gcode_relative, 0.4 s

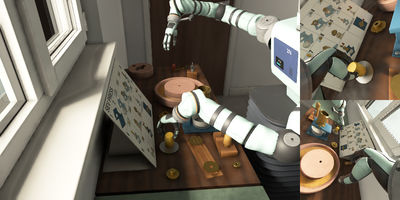R 549 -289 252, 0 0 -100, 57 82 0, 59, tips 12 4 104, 18 75 105, 4 75 106. L 607 178 63, 0 0 -100, -87 49 0, 29, tips 12 -18 104, 18 -59 105, 3 -59 105. Base. Camera 668 903 661, 0 -86 -52, -100 3 -5

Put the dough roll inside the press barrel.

T1 G91 G1 X0.0 Y0.0 Z0.0 A0.0 B0.0 C0.0 S59.6
T2 G91 G1 X-6.8 Y-18.3 Z68.2 A-0.3 B0.3 C3.5 S14.7
T2 M100 (thumb) -0.2 4.6 1.6
T2 M100 (index) 0.1 -2.5 0.8
T2 M100 (middle) -0.1 -2.1 1.3
